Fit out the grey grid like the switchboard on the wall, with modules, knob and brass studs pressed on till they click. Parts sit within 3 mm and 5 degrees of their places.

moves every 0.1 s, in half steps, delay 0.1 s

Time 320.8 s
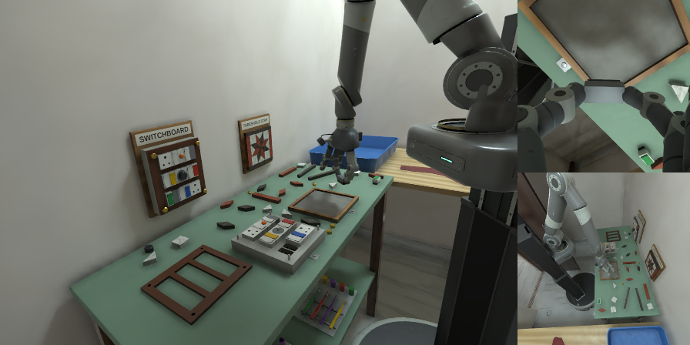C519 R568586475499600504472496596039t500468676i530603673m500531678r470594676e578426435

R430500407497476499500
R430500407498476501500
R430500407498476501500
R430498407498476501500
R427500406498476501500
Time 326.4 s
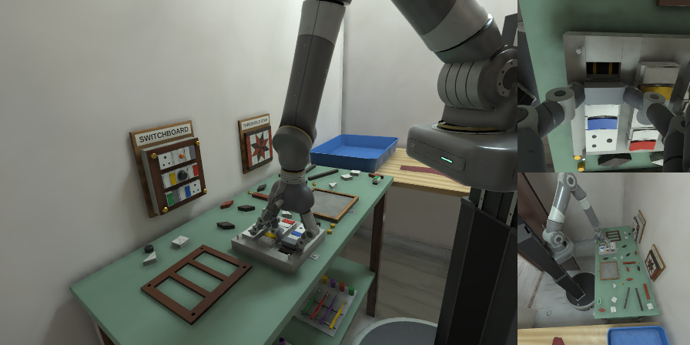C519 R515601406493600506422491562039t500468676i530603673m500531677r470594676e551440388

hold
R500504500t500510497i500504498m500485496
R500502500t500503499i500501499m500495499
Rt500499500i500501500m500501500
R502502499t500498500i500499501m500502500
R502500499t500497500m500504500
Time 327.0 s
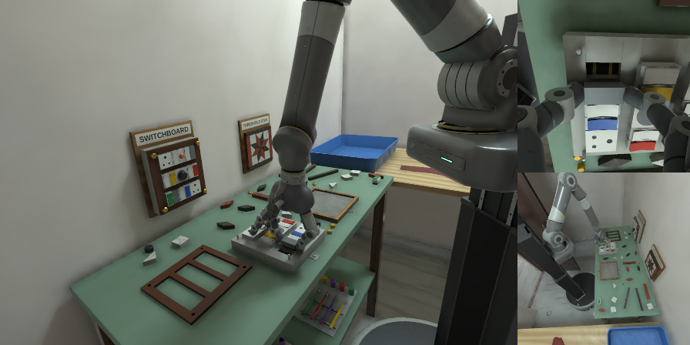C519 R516601406493600506422491562042t500467676i530604673m500532677r470594676e551440388

Rt500497500
R500494500t500496500i500502499m500503500r500504498
R500486500m500503501
R500478500499500498500t500498500i500506496m500501501r500510495
R499474503496498495500i500509494r500515492
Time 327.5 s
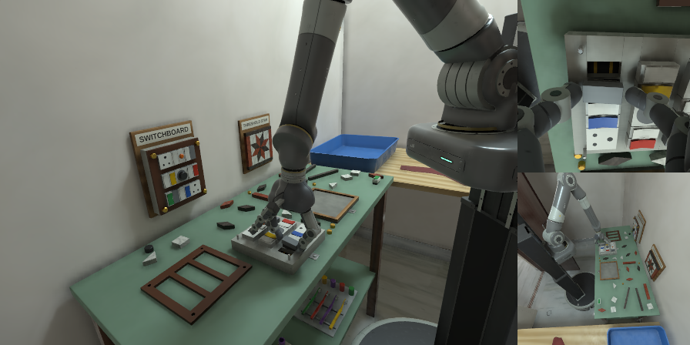C519 R516599405494600506422491562050t500463676i530606672m500535678r470597675e554438388

R497480504491498491500i500514489r500516490
R495490504490498489500i500512491r500515490
Ri500508494r500512491
Ri500505496
R502500499499500498500i500505496r500506495
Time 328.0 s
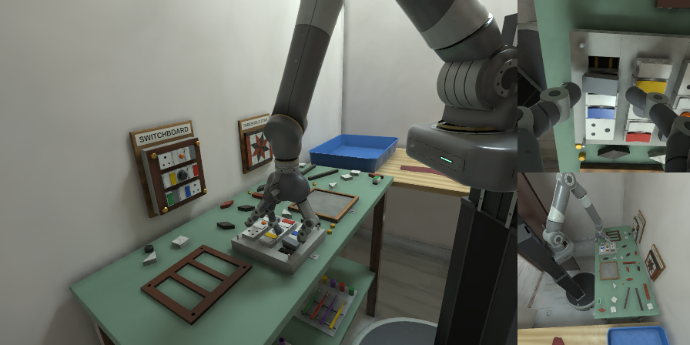C519 R515596406500600500421499561050t500462676i530618663m500535678r470618662e554437391

Ri500505496r500504497
Ri500505496r500503498
Rt500504500i500504496m500496500r500503498
Rt500512500m500488500
R500502500t500512500m500488500
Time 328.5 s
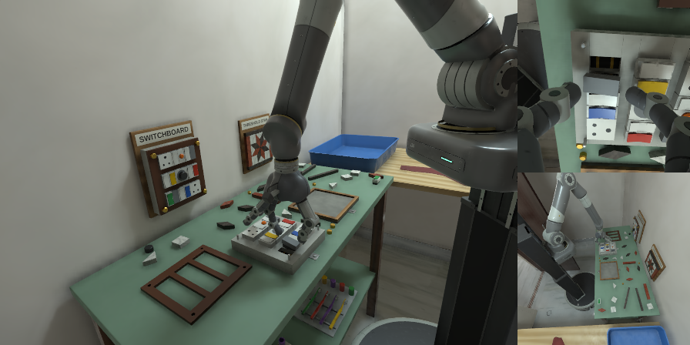C519 R515596406500600500421500561047t500464676i530623658m500534678r470625657e554437391

Rt500512500m500488500
R500502500t500505499i500500501m500492498r500499501
R501502502t500518493i500495505m500473488r500495504
R501502502t500503499i500499500m500495498r500499500
R502504499t500516494i500498502m500476490r500497503
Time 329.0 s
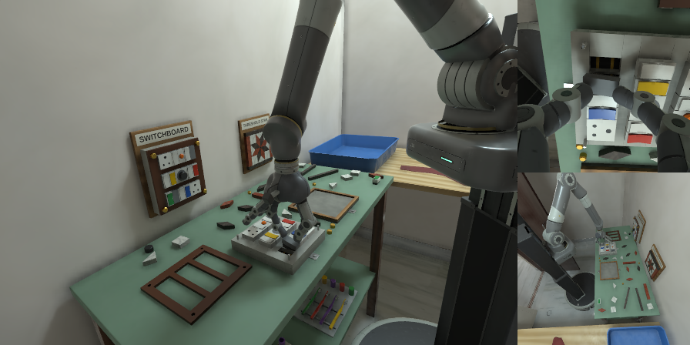C519 R515596406500600500421500561010t500481673i530623659m500514674r470622659e553437392

Rt500510497i500497502m500483494r500494505
Rt500506498i500497502m500486495
R506508495t500497501i500497502m500496499r500495504
Rt500490505i500506495m500512506r500508493
R508510494i500507494m500513506r500513489
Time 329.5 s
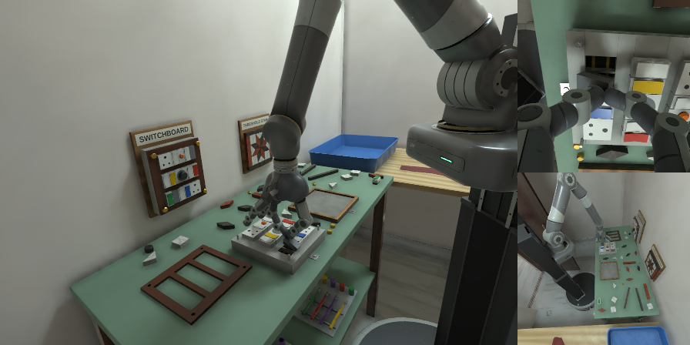C519 R514596407499600500421499561000t500488671i530618663m500511674r470613667e553437392

R507510496m500511505
R504510498m500506503
R502514499t500498501m500501501
R501522497r500502498
R501526497t500497501m500499500
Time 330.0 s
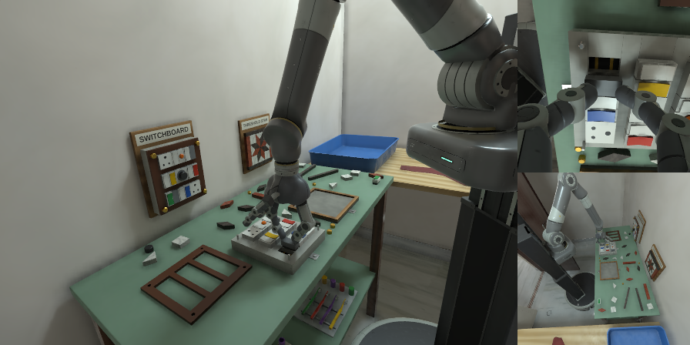C519 R515598406500600500421500561019t500481675i530624657m500523680r470624658e552439392

R501530497
R499528498t500496502m500498500
R499530498500500500500t500496502m500497500
Rt500501500i500499501m500490497r500501499
R501530497t500507498i500494505m500481493r500498502
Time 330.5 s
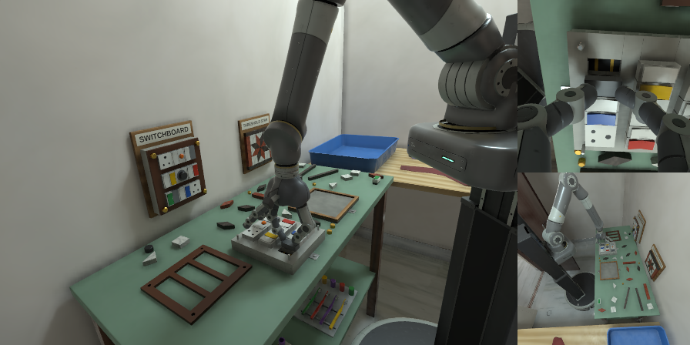C519 R515599406500600500421500561020t500480674i530625657m500523679r470623659e551439393

Rt500514495i500493506m500471488r500495504
Rt500522491i500492506m500460480r500492506
Rt500525489i500494505m500456476r500493505
R509516491t500508496i500499501m500472486r500502499
R519500484t500481506i500505496m500502500r500504497
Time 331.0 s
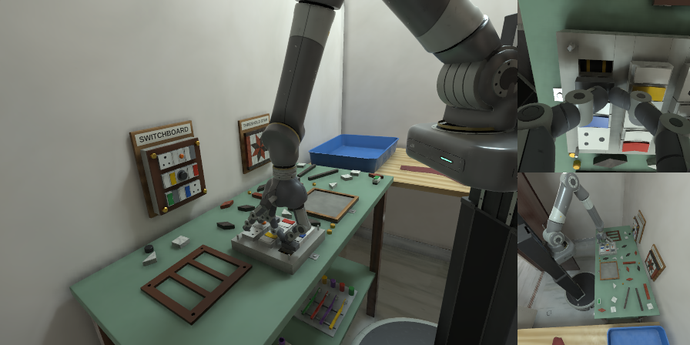C519 R513601408499600501421499561000t500496668i530616664m500513674r470610669e550440393

R517480485t500467508i500508493m500521504r500515488
R516460492t500468507i500508494m500522503r500512490e530472483
R517440512500506500500t500478504m500519502r500510492e544458490
R529438532500514500500m500509501e551454504
R548456557499522498500m500502500r500504496
